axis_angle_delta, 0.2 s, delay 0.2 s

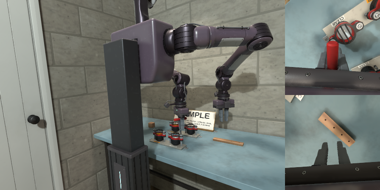R 440 -269 146, 0 0 -100, 74 -67 0, 20. L 243 -92 123, 0 -1 -100, 62 79 -1, 14. Base. Camera -600 -561 439, 74 67 -11, 66 -75 -7

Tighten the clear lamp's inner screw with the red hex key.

right position: 0.0 0.0 0.0; rotation: -1.00 0.02 0.07 0.1
left position: 0.1 0.2 1.3; rotation: 0.00 0.02 1.00 15.0; gripper: 0.0
base: 0.0 0.0 0.0
